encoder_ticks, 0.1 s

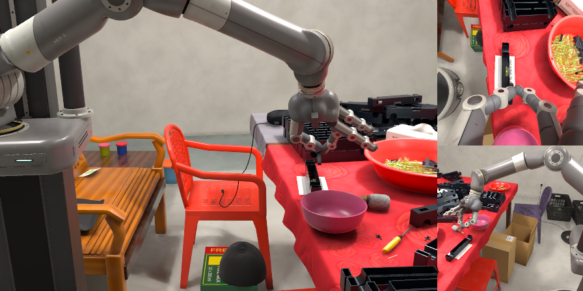R joints -71 54 20 64 -5 66 -22, 46 750 132, -42 20 -88, 21 97 12, 0, tips 0 0 169, 30 126 156, 0 17 181, -30 126 156. Torso joints 674. Camera 1187 446 514, -95 5 -31, 6 100 -2
1240,2662,2275,2773,1991,2795,1799,0,0,0,169,30,126,156,0,17,181,-30,126,156,674

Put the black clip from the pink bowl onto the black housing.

1252,2663,2295,2788,2021,2773,1802,0,0,2,168,30,126,156,0,13,180,-30,126,156,674
